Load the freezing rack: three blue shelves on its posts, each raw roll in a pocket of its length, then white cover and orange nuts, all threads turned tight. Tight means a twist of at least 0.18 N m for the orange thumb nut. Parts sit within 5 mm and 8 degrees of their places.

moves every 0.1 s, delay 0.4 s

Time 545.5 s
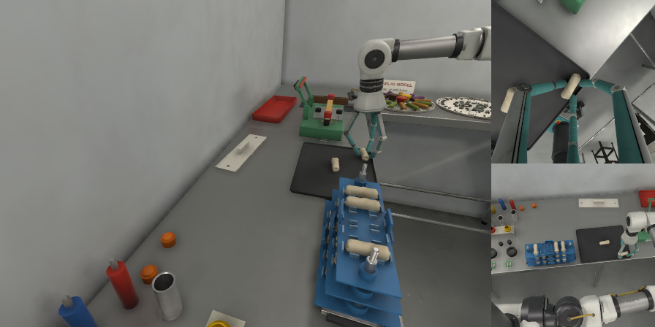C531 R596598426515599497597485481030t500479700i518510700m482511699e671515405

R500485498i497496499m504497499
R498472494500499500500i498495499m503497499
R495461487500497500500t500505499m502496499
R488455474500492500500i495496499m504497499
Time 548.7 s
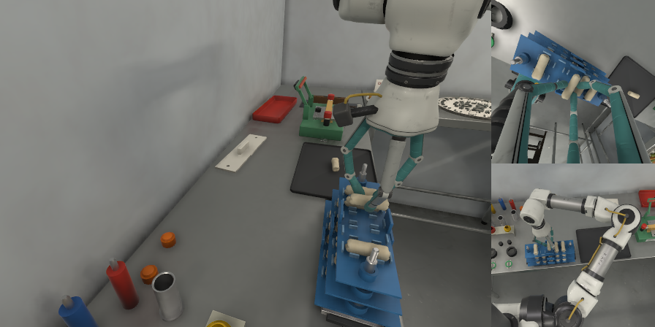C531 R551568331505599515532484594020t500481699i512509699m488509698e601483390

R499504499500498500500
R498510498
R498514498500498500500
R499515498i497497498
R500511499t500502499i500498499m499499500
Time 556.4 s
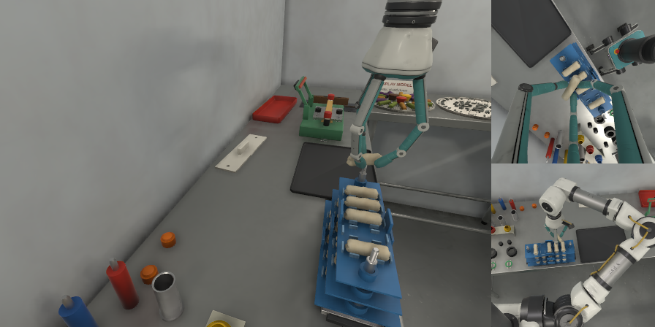C531 R552555340500600502506502400022t500482699i514509699m486509698e620479397

R495542476499514501500
R498539487500508500500
R500529494
R500516498
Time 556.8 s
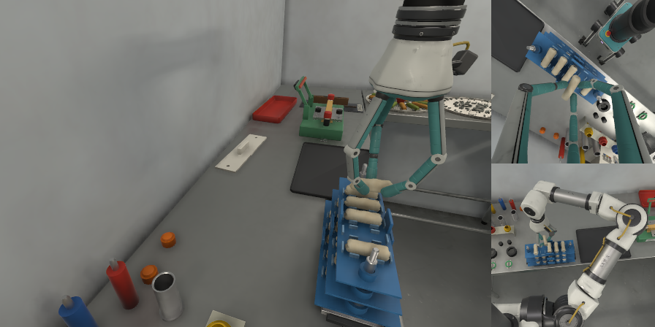C531 R548559324501600503478503403022t500482699i514509699m486509698e607473388

hold
hold
hold
R502502499500501501500
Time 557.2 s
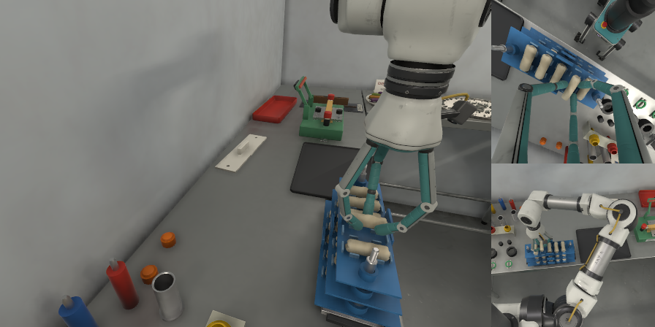C531 R547571320501600502468503405022t500482699i514509699m486509698e599475385

R503505499500502501500
R503508499
R502508499500502500500t500503499m501498500
R501507498t500501500i499499500m500499500
R501505498t500499500i501500500m499500500
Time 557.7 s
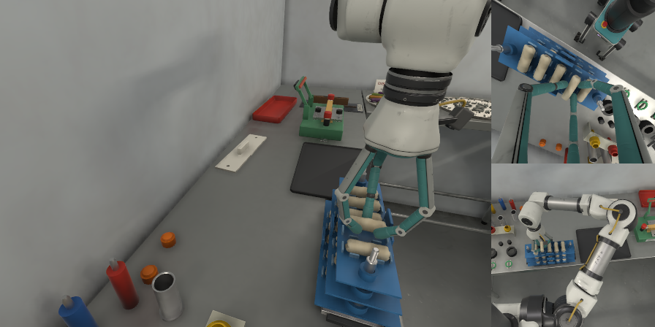C531 R547572320501600502468502405022t500482699i514509699m486509698e599476386

R500502498t500499500i501501500m499501500
R500500498t500498500i503501500m498501500
R500495498t500498500i504502501m497502500
R500489498t500500499i502501501m498501501
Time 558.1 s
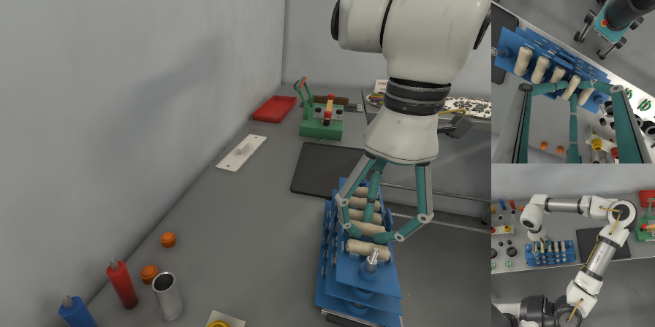C531 R547575320500600502466502406023t500481699i514510699m485510699e599477386

R499478503500499500500t500501500i502501501
R498470510500497500500t500500501i502500500m499500500
R495468523500491500500m499500500
R491470535500485500500t500499500i502500500m498500500
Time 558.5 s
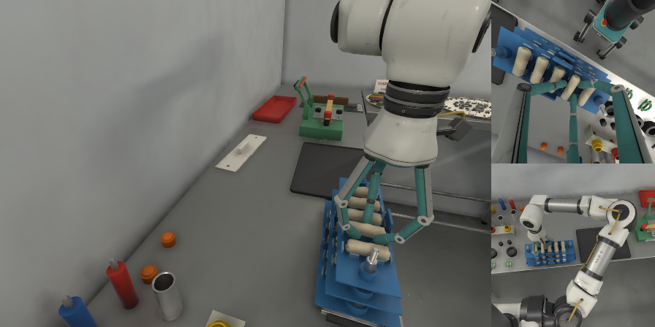C531 R547576320500600502466502406027t500478699i515510698m484510698e598477386

R489475544500479500500
R488478548500477500500m499501501
R488481550500476500500e523510514
R488482550500476500500
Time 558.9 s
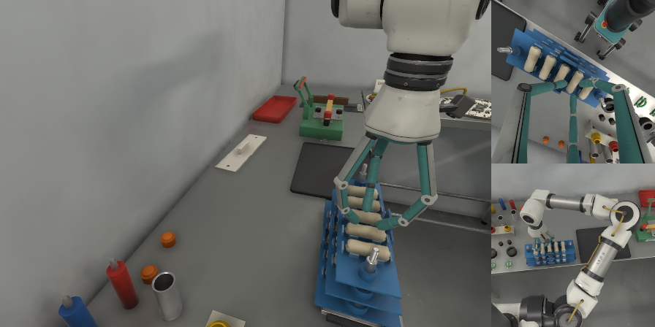C531 R547568323500600502469502405030t500478700i518511699m482511699e602475387

R488484550501476500500
R488485550501476500500
R488487549501478500500
R489489546501481500500
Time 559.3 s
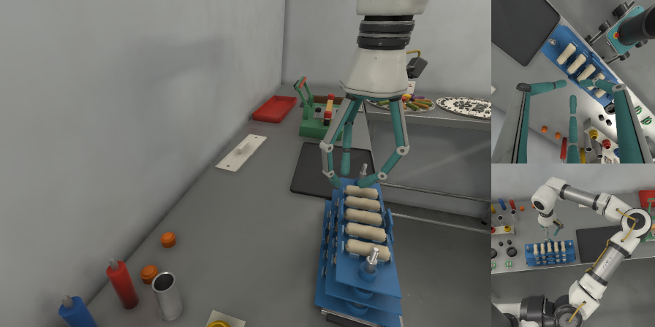C531 R542560338500600501493501400031t500478699i519511699m481511700e611479393

R492495536501487500500
R494499524
R497501511
R499500504
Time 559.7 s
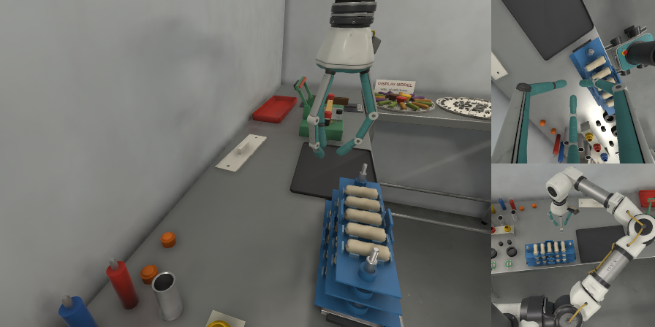C531 R537555357500600501523501403032t500478699i519511699m481512700e617482397

hold
hold
hold
B501501500
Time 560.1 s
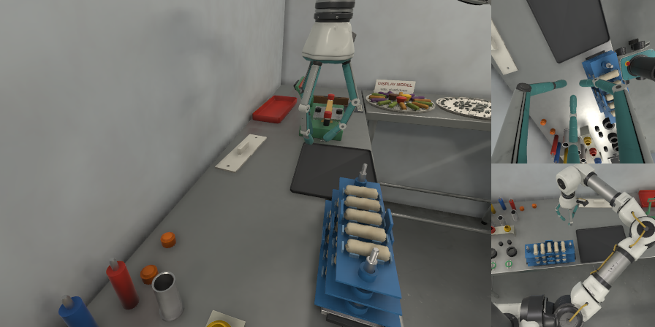C531 R535554366500600501531501405032t500478699i519511699m481512700e618484398

B510503500
B524506500
B538509500
B542511500
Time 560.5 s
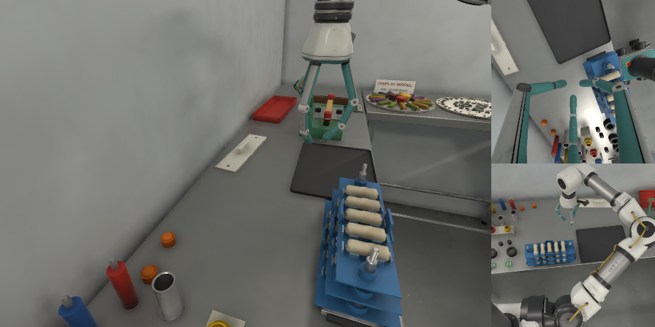C531 R535555366500600501531501405032t500478699i519511699m481512700e618484398

B536509500
B521505500
hold
hold
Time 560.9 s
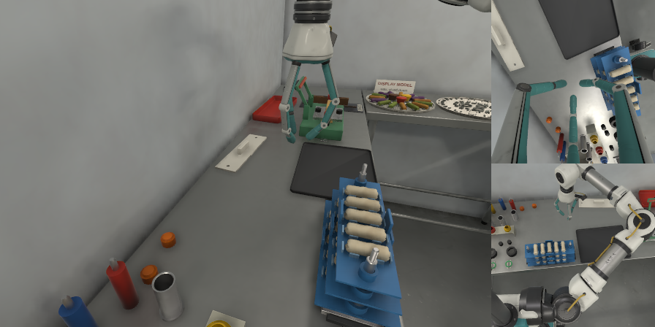C531 R524555368499600501531501405032t500478699i519511699m481512700e609484399

hold
hold
hold
hold
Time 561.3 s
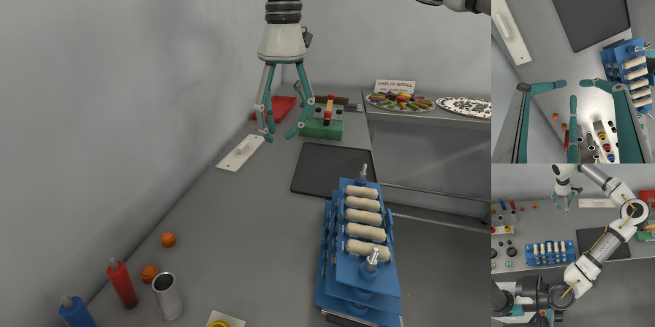C531 R516554369500600502531502405032t500478699i519511699m481512700e599484401

hold
hold
hold
R499497503
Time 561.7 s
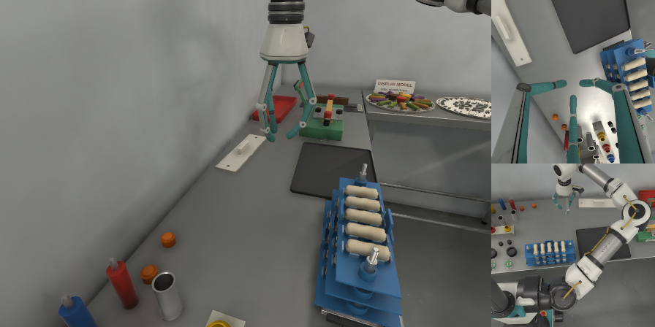C531 R516555369500600501531501405032t500478699i519511699m481512700e600484401

R498497510500499500500
R494501524500496500500
R491507537500492500500
R488514549500486500500
R486520556500481500500
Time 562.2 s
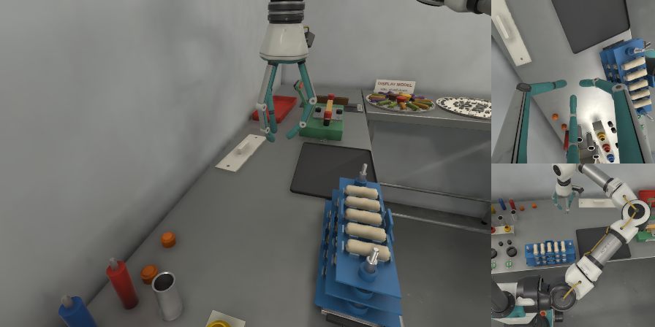C531 R516554369500600502531502405032t500478699i519511699m481512700e599484401

R486523560500478500500
R485526562500476500500
R485526561500476500500
R485527561501476500500e484518499
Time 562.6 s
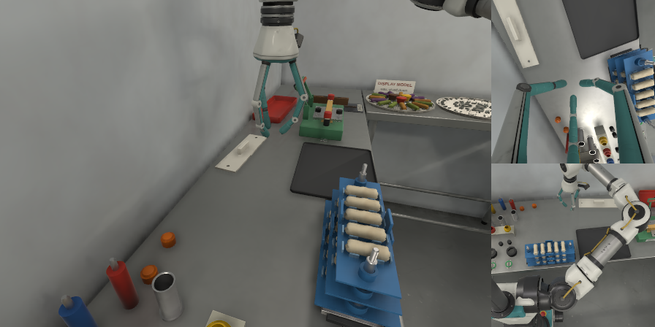C531 R513556380500600501539501408032t500478699i519511699m481512700e600486402

R485527560501476501500e481518498
R486528560501476501500e477519496
R485528560501475501500
R486528559501476500500
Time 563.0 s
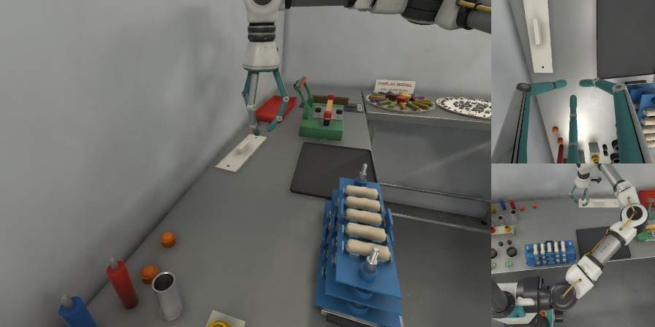C531 R508565400500600500561500421032t500478699i519511699m481512700e597493403

R487529553501480501500
R489529545501486501500
R493525530501492501500
R496519516
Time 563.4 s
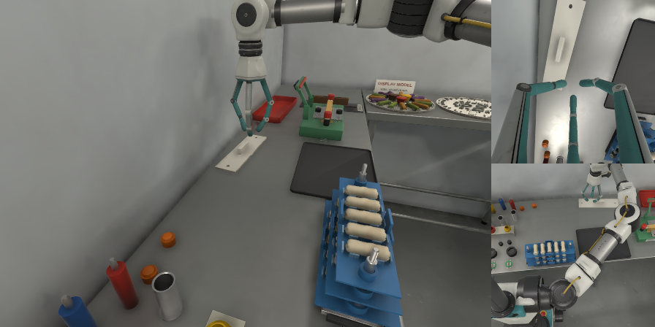C531 R502575421500600499580499441032t500478699i519511699m481512700e590499402

hold
R500504500
R501500498
hold
